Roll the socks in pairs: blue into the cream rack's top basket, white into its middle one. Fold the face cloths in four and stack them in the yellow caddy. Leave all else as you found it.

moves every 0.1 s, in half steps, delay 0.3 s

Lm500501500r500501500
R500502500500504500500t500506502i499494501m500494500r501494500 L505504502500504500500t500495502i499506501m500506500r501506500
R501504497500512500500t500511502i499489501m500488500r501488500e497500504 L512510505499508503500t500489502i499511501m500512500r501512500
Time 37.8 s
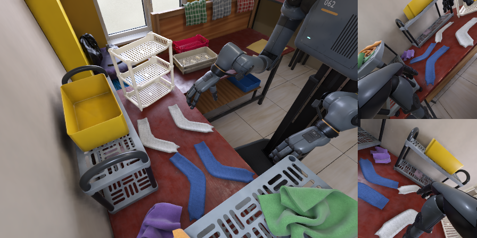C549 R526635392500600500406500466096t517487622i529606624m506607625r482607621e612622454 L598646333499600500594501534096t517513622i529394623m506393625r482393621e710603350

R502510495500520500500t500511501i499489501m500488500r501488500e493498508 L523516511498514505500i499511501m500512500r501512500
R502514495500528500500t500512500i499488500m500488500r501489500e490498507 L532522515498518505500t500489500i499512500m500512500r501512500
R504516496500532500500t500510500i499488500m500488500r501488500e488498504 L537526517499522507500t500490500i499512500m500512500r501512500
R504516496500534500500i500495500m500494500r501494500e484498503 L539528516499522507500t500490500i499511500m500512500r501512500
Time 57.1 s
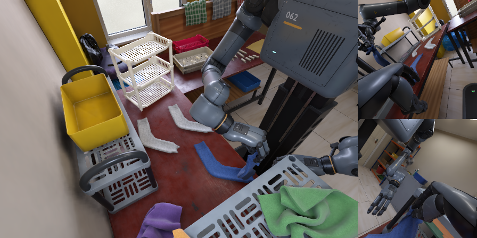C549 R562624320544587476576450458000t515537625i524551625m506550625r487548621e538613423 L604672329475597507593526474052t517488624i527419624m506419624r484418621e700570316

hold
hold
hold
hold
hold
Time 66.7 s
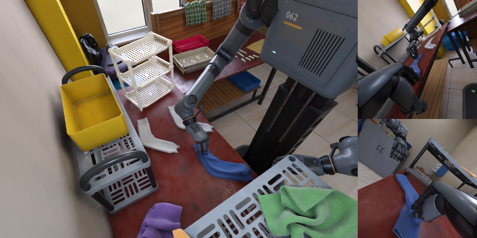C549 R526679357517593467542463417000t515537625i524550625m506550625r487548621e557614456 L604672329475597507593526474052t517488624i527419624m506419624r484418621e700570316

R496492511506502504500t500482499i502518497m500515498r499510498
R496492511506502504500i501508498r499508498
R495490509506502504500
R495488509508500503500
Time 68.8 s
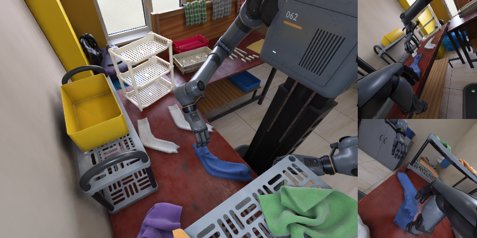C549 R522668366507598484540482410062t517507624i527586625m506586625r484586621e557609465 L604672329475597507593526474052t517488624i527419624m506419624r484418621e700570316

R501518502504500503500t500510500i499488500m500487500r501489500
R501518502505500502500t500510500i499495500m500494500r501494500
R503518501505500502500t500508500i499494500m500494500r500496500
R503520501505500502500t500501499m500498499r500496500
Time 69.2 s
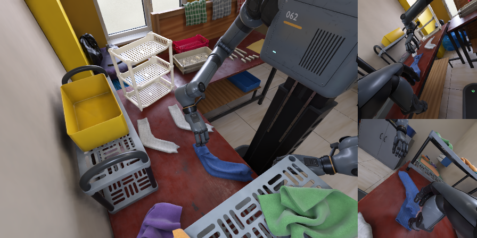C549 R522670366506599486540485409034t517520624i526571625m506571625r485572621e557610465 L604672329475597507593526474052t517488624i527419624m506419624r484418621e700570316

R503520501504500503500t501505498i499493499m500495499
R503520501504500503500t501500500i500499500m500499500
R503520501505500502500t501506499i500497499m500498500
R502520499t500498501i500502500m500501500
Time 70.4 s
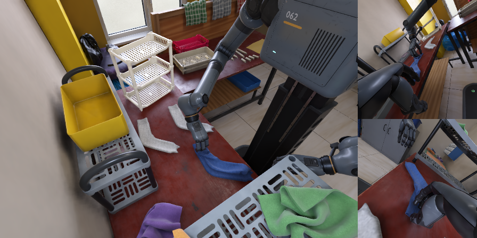C549 R523682366502600495540494409021t517528624i525565624m506565624r486565621e557612461 L604672329475597507593526474052t517488624i527419624m506419624r484418621e700570316

hold
Rt500504499i500498500m500498500r500498500
R501506502t500506499i500496500m500495500r500496500
Rt500506500
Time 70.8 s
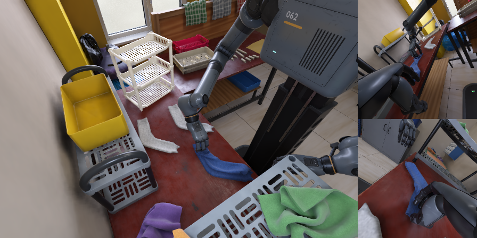C549 R523682366502600495540495409020t517528624i525565624m506565624r486565621e557612460 L605672329475597507593526474052t517488624i527419624m506419624r484418621e700570316

Ri500496500m500495500r500496500
Rt500504500i500496500m500495500r500496500
Rt500505500i500496500m500495500r500496500
Rt500506500i500495500m500495500r500496500
Ri500495500m500495500r500496500
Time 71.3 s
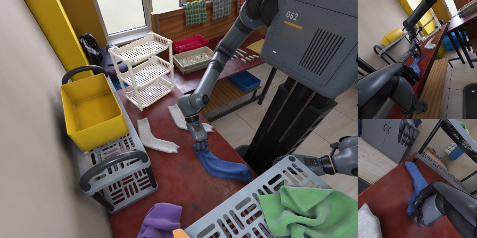C549 R523682366502600495540495409011t516533624i525561625m506560625r486561621e557612460 L605672329475597507593526474052t517488624i527419624m506419624r484418621e700570316

Rt501506500i500495500m500495500r500496500
Rt501506500i500495500m500495500r500496500
Rt501507500i499495500m500495500r500496500
Ri499494499m500495499r500496500
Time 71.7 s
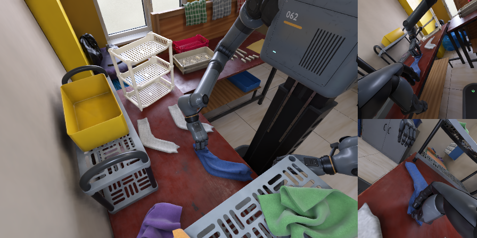C549 R523682366502600495540495409002t516537624i524556625m506555625r487556621e557612460 L605672329475597507593526474052t517488624i527419624m506419624r484418621e700570316

Rt501508498i500496499m500497499r500495500
Rt502515495i499492497m500495497
Rt502521493i499488496m500493497r500497500
Rt503523492i499487495
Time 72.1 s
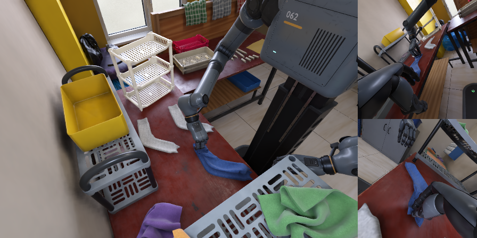C549 R523682366502600495540495409000t516539625i524553626m506551626r487551621e557612460 L605672329475597507593526474052t517488624i527419624m506419624r484418621e700570316

Rm500493497
hold
hold
hold
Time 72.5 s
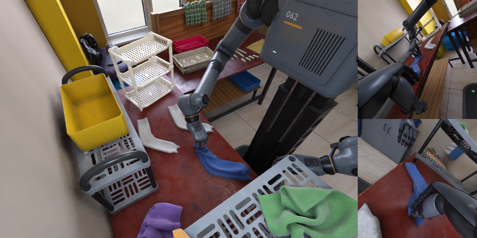C549 R523682366502600495540495409000t516540625i524552625m506551626r487548621e557612460 L605672329475597507593526474052t517488624i527419624m506419624r484418621e700570316

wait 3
R502500499505500502500
R503490496512500505500
R504480494519500506500
R504474489524498508500
R505476487526498512500
R505478484526500512500
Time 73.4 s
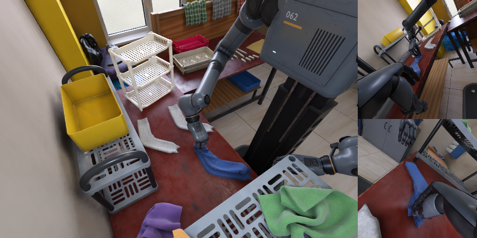C549 R524681366500600499540499408000t516540625i524552625m506551626r487547621e557612460 L604672329475597507593526474052t517488624i527419624m506419624r484418621e700570316

R506480481526500512500
R505484479526498512500
R507490479526498512500t503519493
R506494477526498512500
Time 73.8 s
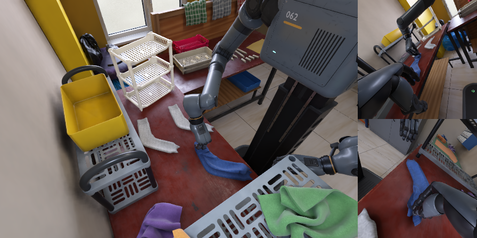C549 R525676364492598520540522411000t516543624i524550625m506552626r487547621e552613454 L605672329475597507593526474052t517488624i527419624m506419624r484418621e700570316

R508496476526498512500
R510498475526498512500
R509500473526498512500
R508502471526498512500
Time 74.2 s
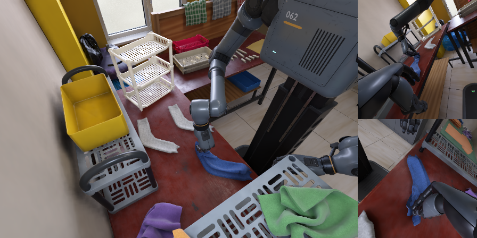C549 R525673360484592536538539416000t516543624i524550625m506552626r487547621e548615446 L604672329475597507593526474052t517488624i527419624m506419624r484418621e700570316

R510502471526498512500
R511504472526498512500
R510508471524498513500
R510512471523500511500
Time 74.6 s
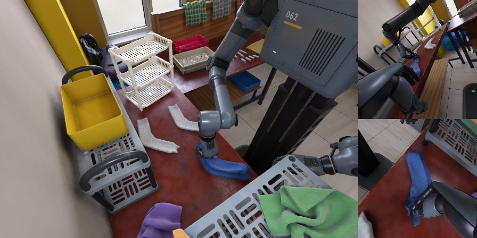C549 R527673355475581553535558427000t516543624i524550625m506552626r487547621e544616433 L604672329475597507593526474052t517488624i527419624m506419624r484418621e700570316

R509512478520500508500e489490445
R507512483514500506500e485488461
R503506492507500505500e492492479
hold
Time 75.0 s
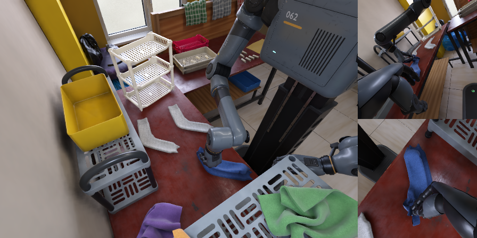C549 R529675349468566568529575441000t516543624i524550625m506552626r487547621e542615415 L605672329475597507593526474052t517488624i527419624m506419624r484418621e700570316

R500500500
hold
hold
R501502497
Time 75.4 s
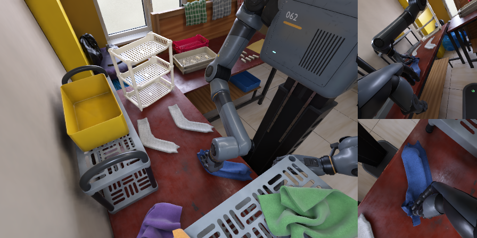C549 R530675347466561571526579445000t516543624i524550625m506552626r487547621e541613412 L604672329475597507593526474052t517488624i527419624m506419624r484418621e700570316

R503504492e490494489
R505508487503500501500e486488480
R505510487504500503500e490488476
R505508487504500503500e497494479
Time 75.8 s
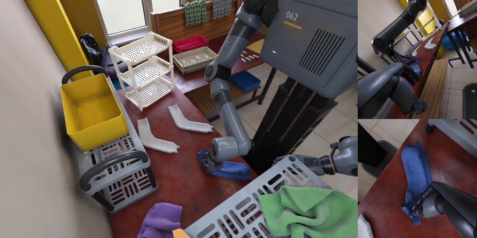C549 R530676347466561571527579445000t516543624i524550625m506552626r487547621e541613411 L604672329475597507593526474052t517488624i527419624m506419624r484418621e700570316

R505506491
hold
hold
hold
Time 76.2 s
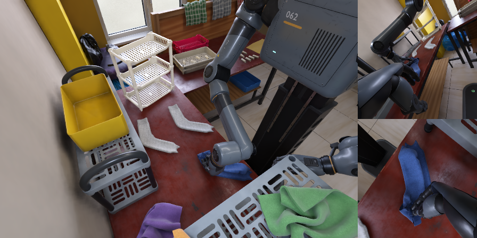C549 R531678344465559573525581447000t516543624i524550625m506552626r487547621e539611408 L604672329475597507593526474052t517488624i527419624m506419624r484418621e700570316

hold
R500492496496500497500t503518493i499491496
R503484492491500495500t502507497i500501499m500502498r499509502e487494509
R502474495482498491500t501483501i502519502m500514500r498520502
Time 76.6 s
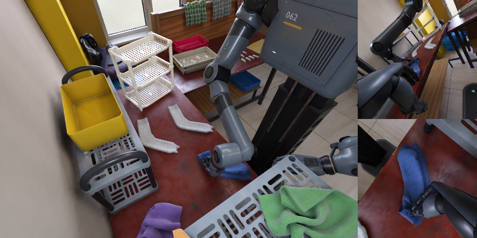C549 R531678344465559573525581447000t516543624i524550625m506552626r487547621e539611407 L604672329475597507593526474052t517488624i527419624m506419624r484418621e700570316

R498468501474498488500t501471500i503532501m500530499r497532502
R498470505471500486500t501468500i502524501m500528500r497528499
R498474505470498484500t500478498i502517498m500517498
R498480505471498486500t500490499m500507499
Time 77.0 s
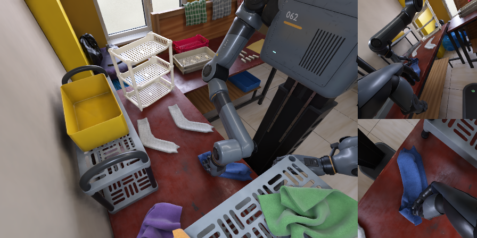C549 R532675343466565568529576441000t516542624i524555625m506556625r487556622e537611410 L605672329475597507593526474052t517488624i527419624m506419624r484418621e700570316

R496486506471498486500
R495490509471500486500
R495492512471500483500
R494492514471498483500
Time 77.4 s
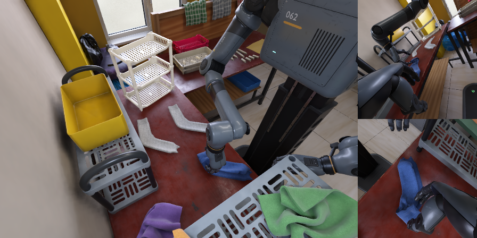C549 R532669343475584548538554425055t517511624i527582625m506583624r484583621e536612427 L604672329475597507593526474052t517488624i527419624m506419624r484418621e700570315

R493494517471500486500
R494496519471500486500
R494496519470500484500
R494496519470500484500
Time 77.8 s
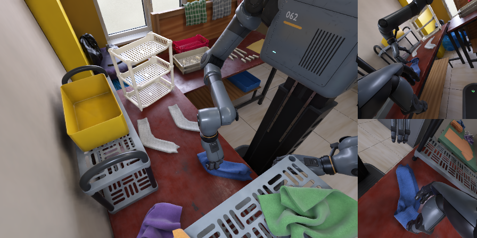C549 R531668344484594531544535417057t517510624i527583625m506584625r484584621e538612436 L604672329475597507593526474052t517488624i527419624m506419624r484418621e700570315

R492498520470500484500
R493500517470500484500
R495500516471500486500
R495502516471500486500
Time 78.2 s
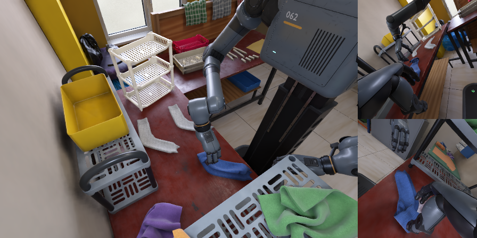C549 R530667348497600506546507412057t517510624i527583625m506584625r484584621e542610451 L604672329475597507593526474052t517488624i527419624m506419624r484418621e700570315

R494504514470500484500
R493508512470500484500
R495508512472500485500
R495508509478500486500
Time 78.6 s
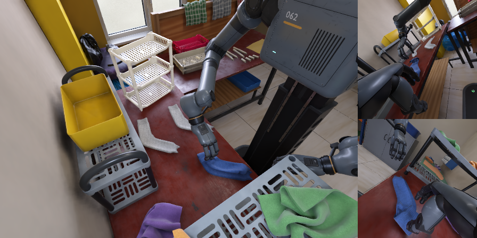C549 R529667351508598483546481413057t517510624i527583625m506584625r484584621e546608459 L605672329475597507593526474052t517488624i527419624m506419624r484418621e700570316

R498506505482500491500
R499504503491500495500
hold
hold
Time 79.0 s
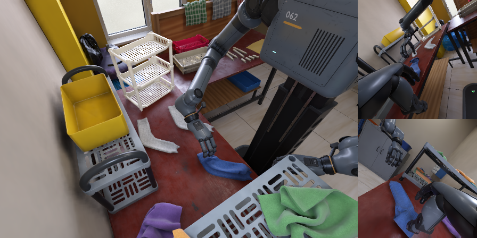C549 R528668352518593467543462418057t517510624i527583625m506584625r484584621e548609461 L604672329475597507593526474052t517488624i527419624m506419624r484418621e700570316

hold
R500506504494500496500t500503500i500499500r500497500
R498512510488500493500t500508500i500497500m500498500
R495520513482500491500t500503500r500498500
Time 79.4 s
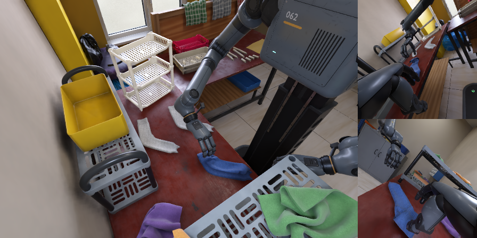C549 R528668352519591463542458420057t517510624i527583625m506584625r484584621e549609460 L604672329475597507593526474052t517488624i527419624m506419624r484418621e700570316

R494528514479500490500t500504500r500499500
R496534511485500492500t500498500i500499500m500498500
R501532502493500495500i500499500m500498500
R503526496
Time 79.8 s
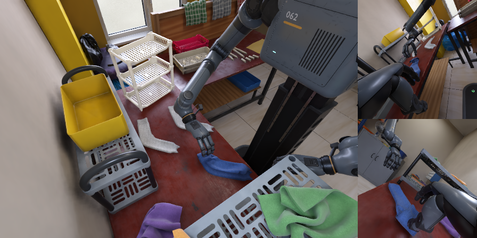C549 R527671354524585454540448425050t517515624i527581625m506582625r484581621e551610460 L605672329475597507593526474052t517488624i527419624m506419624r484418621e700570316

R503520496500500500500
R501510497
hold
hold
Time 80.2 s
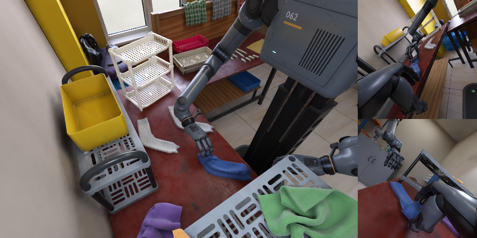C549 R527678354527582449538442428049t517514624i527580625m506580625r484581621e553613455 L604672329475597507593526474052t517488624i527419624m506419624r484418621e700570316

R502506499t500502500i500497500m500497500r500497500
Rt500507500i499492500m500491500r501491500
R502508499t499511500i499488500m500488500r501488500
Rt500510500i499488500m500488500r501487499
R499504498t500510500i499488500m500488500r501488499
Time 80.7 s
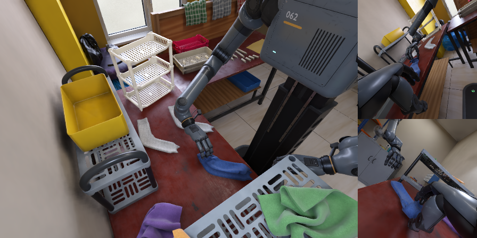C549 R527678354527582449538443427047t517516624i527580625m506580625r484580621e553613455 L605672329475597507593526474052t517488624i527419624m506419624r484418621e700570316

R500504500t500508500i500495500m500495500r501494500
R500504500t500503500i500495500m500495500r500495500
Rt500501500i500499500m500499500
R500502500t500503499i500496499m500497499r501493500
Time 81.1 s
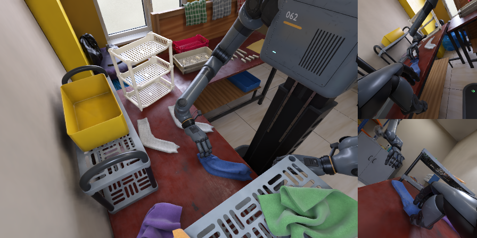C549 R528679354527582449538443427022t517527624i525566625m506566625r486566621e553614454 L604672329475597507593526474052t517488624i527419624m506419624r484418621e700570316

R500504500t501508498i500494499m500496499
R500504500t501510497i499493498
R500504500m500497499r500497500
R500504500m500497499
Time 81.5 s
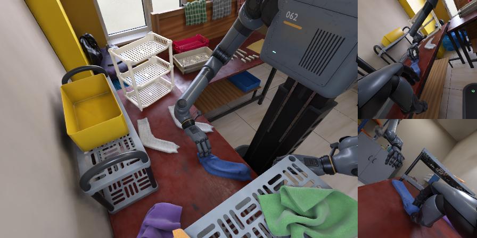C549 R528680354527582449538443428014t517531624i525562625m506562625r486560621e553614454 L604672329475597507593526474052t517488624i527419624m506419624r484418621e700570316

R500504500t500504499
Rt500503499
Ri500498500r500499500
Rt500501500m500499500
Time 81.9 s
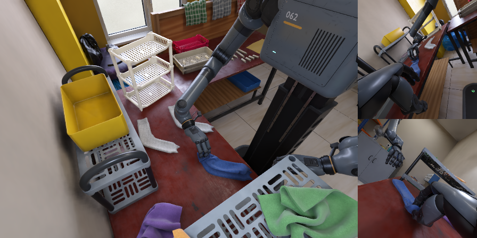C549 R527681354527582449538443428005t517537622i524558624m506559624r487555621e553614453 L605672329475597507593526474052t517488624i527419624m506419624r484418621e700570316

Rt500500501i500499500
hold
Rt500499500r500499500
Ri500499500r500498500
Rt500499500
hold
Rm500499500
hold
R497500504t500499501
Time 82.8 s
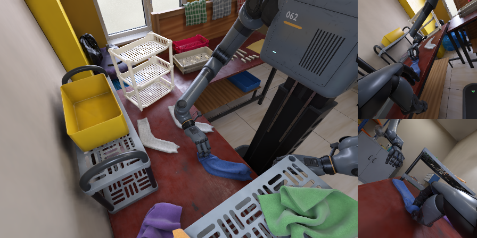C549 R528681354527582449538443428006t517535623i524558625m506558624r487552621e553614453 L605672329475597507593526474052t517488624i527419624m506419624r484418621e700570316

R495496509
R494490514
R492482520
R489478523503500501500m500498500
R489476523509498505500r500499500
R492478520515496508500
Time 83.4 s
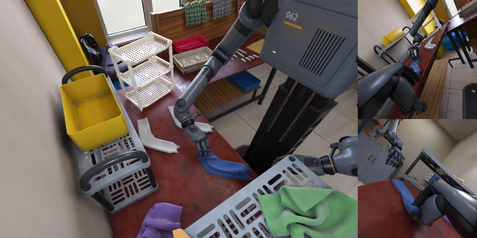C549 R527680356527582449538443427008t517533624i524558624m506558624r487552621e553613456 L604672329475597507593526474052t517488624i527419624m506419624r484418621e700570316

R495480512521496510500t500502499i500499500
R497484504524498513500
R503486496525498514500
R506488490525498514500t500501500
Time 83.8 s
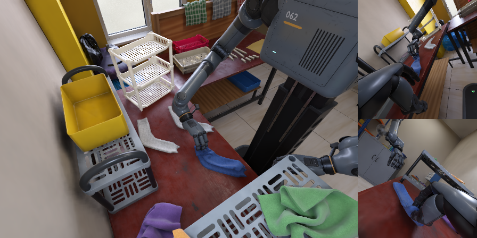C549 R524675361524587457542451424007t517533624i524558624m506557625r487551621e551609462 L604672329475597507593526474052t517488624i527419624m506419624r484418621e700570316

R507490488525498514500
R507492488525498514500
R507494488526498516500
R508494485526498516500
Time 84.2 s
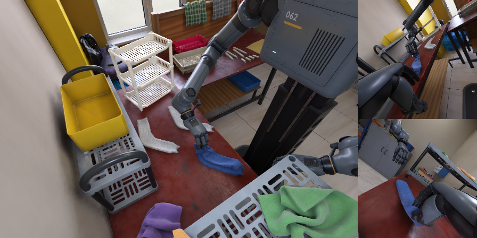C549 R525673361516595472547468417006t517534623i524557625m506557625r487551621e548607463 L604672329475597507593526474052t517488624i527419624m506419624r484418621e700570316

R509496487527498514500
R509498487527498514500
R509498487526496516500
R509500487526496516500
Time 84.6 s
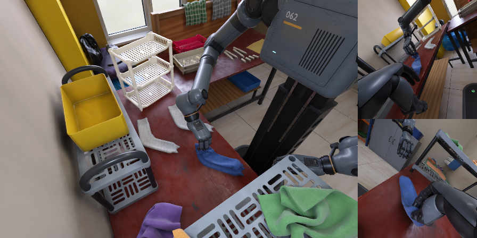C549 R526672359504600494550493414006t517534624i524557625m506557625r487551621e542606460 L604672329475597507593526474052t517488624i527419624m506419624r484418621e700570316

R507502488525498514500
R507502488525498514500
R509502487526496516500
R509502487524496517500
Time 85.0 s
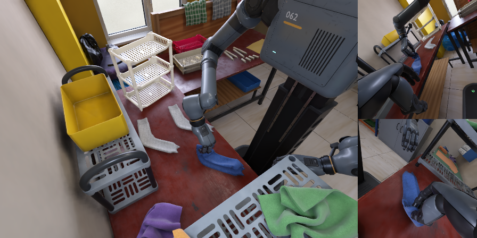C549 R527671357492599513552515416006t517534624i524557625m506557625r487551621e539608453 L604672329475597507593526474052t517488624i527419624m506419624r484418621e700570316

R509502487524496517500
R510504488526498516500
R510504488526498516500
R507504488523496515500
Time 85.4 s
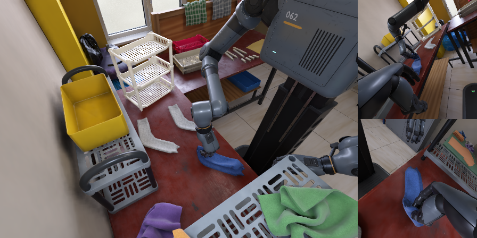C549 R529672355480593531550537422006t517534624i524557625m506556625r487551621e536610443 L604672329475597507593526474052t517488624i527419624m506419624r484418621e700570316

R507506488523496515500
R510508488524496517500
R510510488524498517500
R508510489524498517500
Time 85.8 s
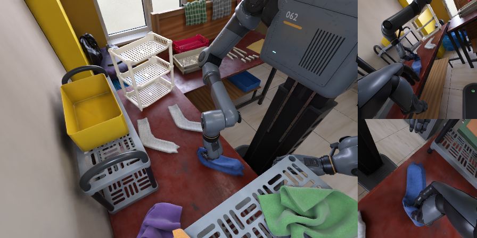C549 R530673352469583547546556431006t517534624i524557625m506556625r487551621e534611431 L604672329475597507593526474052t517488624i527419624m506419624r484418621e700570316

R508512489526496516500
R508512489522496514500
R505508493515498513500
R503504496509500509500
